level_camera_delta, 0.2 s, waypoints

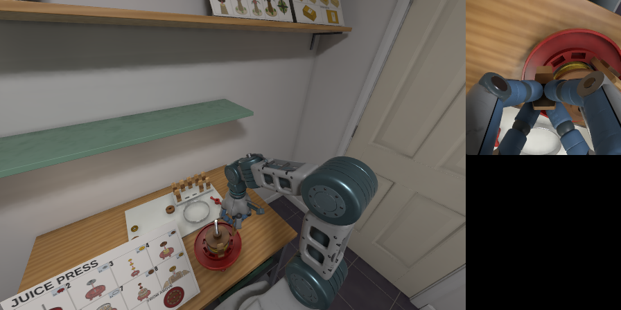R 10 600 421, -3 100 1, -99 -3 -16, 13, tips 0 -14 157, 15 0 156, 0 18 156, -18 0 157. Base. Camera 782, 0 55 83, 100 0 0

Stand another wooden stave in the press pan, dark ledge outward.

R481510449499500499487t500514493i482500490m498481490r522500488 B500500500
